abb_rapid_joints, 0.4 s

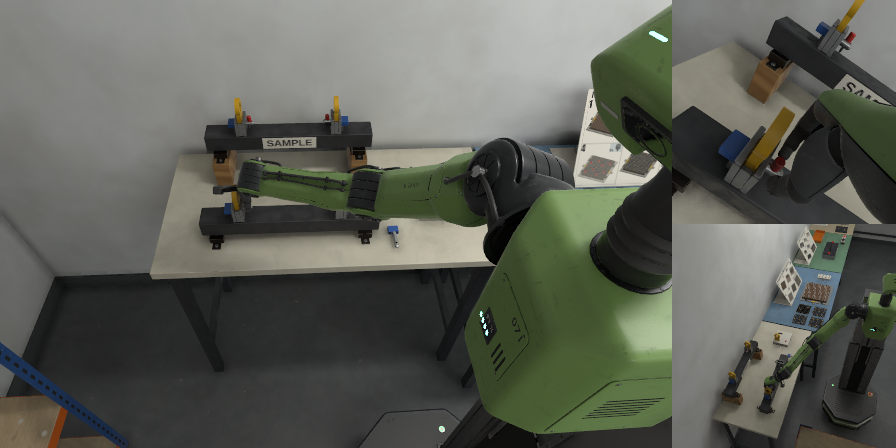R joints 24 38 49 -60 74, 497 -613 122, 11 -1 -99, 10 -99 2, 10, tips 15 29 124, 15 65 125, 6 43 74, -10 40 66. Torso joints 872. Base. Camera 328 205 1006, -6 -64 -77, -100 7 2
MoveAbsJ [24.2,38.1,48.7,-59.5,74.1], vmax, fine, tool0;
g_MoveTo 10.3;
Set_thumb [15.2,28.7,124.5];
Set_index [15.3,64.7,125.3];
Set_middle [6.5,43.4,74.1];
Set_ring [-9.8,40.4,65.8];
Set_torso [871.7];
Set_base [0.0,0.0,0.0];

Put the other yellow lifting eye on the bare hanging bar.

MoveAbsJ [24.9,38.2,47.4,-58.7,73.7], vmax, fine, tool0;
g_MoveTo 10.1;
Set_thumb [15.6,28.1,124.4];
Set_index [15.1,64.6,125.3];
Set_middle [6.4,43.3,74.1];
Set_ring [-9.8,40.5,65.5];
Set_base [0.1,0.0,0.0];
